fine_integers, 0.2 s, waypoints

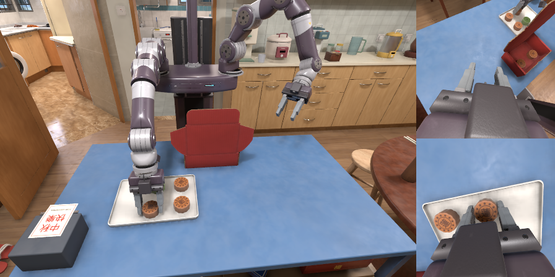R 688 -166 24, 27 0 -96, 0 -100 0, 52. L 448 331 210, 53 -52 -67, -71 -71 -1, 46. Base. Camera 1124 -35 566, -83 9 -55, 10 100 1
68772,-16614,2365,-31083,-66,-4260,5243,44801,33140,20960,24219,-10062,10851,4599,0,0,0

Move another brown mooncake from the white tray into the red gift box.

68752,-16652,2353,-31094,-68,-4243,4943,44798,33123,20963,24221,-10063,10848,4599,6,12,0
